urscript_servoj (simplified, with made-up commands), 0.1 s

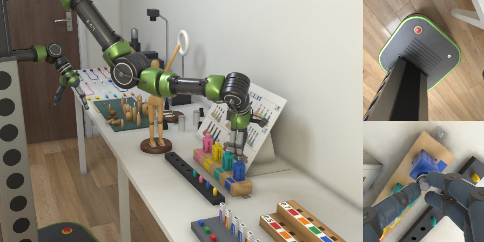R joints 62 33 60 40 -92 93, 416 -701 134, 0 1 -100, -89 -45 0, 4, tips 0 -11 146, 12 12 147, -12 8 146. L joints -1 -43 132 34 -67 119, 235 160 102, 0 0 -100, 57 -82 0, 126, tips 0 75 145, 12 -74 147, -12 -74 147. Torso joints 687. Base. Camera -507 -1597 697, 57 74 -34, 79 -61 1
right: servoj([1.0825, 0.5791, 1.0493, 0.7022, -1.6057, 1.6276])
right: rq_move(247)
right: set_thumb([0.000, -0.011, 0.146])
right: set_index([0.012, 0.012, 0.147])
right: set_middle([-0.012, 0.008, 0.146])
left: servoj([-0.0260, -0.7460, 2.3024, 0.5949, -1.1695, 2.0773])
left: rq_move(0)
left: set_thumb([0.000, 0.075, 0.145])
left: set_index([0.012, -0.074, 0.147])
left: set_middle([-0.012, -0.074, 0.147])
set_torso([0.687])
set_base([0.000, 0.000, 0.0000])

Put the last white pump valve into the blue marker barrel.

right: servoj([1.0825, 0.5777, 1.0373, 0.7022, -1.5969, 1.6208])
right: rq_move(254)
right: set_thumb([0.000, -0.007, 0.144])
right: set_index([0.012, 0.008, 0.146])
right: set_middle([-0.012, 0.007, 0.146])
left: servoj([-0.0292, -0.7456, 2.3033, 0.5931, -1.1688, 2.0809])
set_base([0.000, 0.000, -0.0003])
